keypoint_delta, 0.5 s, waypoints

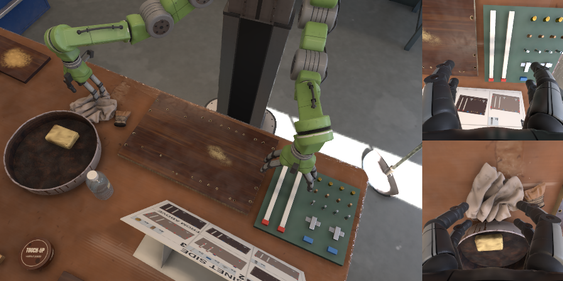R -438 955 752, 0 100 0, 90 0 -43, 82, tips 18 -49 147, 18 49 147, -18 48 147, -18 -49 147. L 257 877 387, 0 100 0, 91 0 -41, 126, tips 18 74 147, 18 -74 147, -18 -74 147, -18 74 147. Base. Camera 1064, 2 87 50, 100 -3 0

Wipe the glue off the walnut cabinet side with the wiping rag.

R501537499507501497493501504t500502500i500499500m500498500r500502500 L500500500500500500500500500 B500500500
